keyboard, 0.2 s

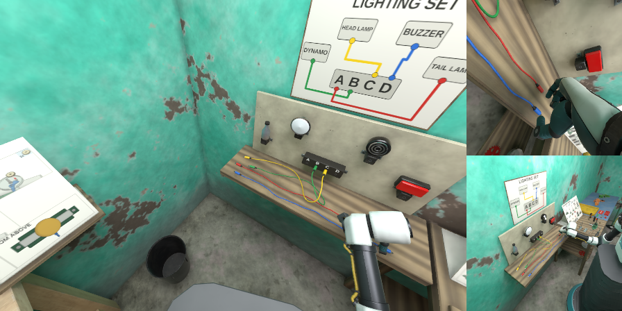R 490 609 228, 33 90 -29, 57 5 82, 27, tips 16 17 108, 16 74 108, 7 43 75, -10 40 66, -21 39 59. Base. Head 13 41. Camera 649, -1 68 73, 100 1 0

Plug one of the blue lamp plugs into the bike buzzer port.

> d9 r1 s7 i3 l2 x14 thumb 1 7 1 index 0 -4 0
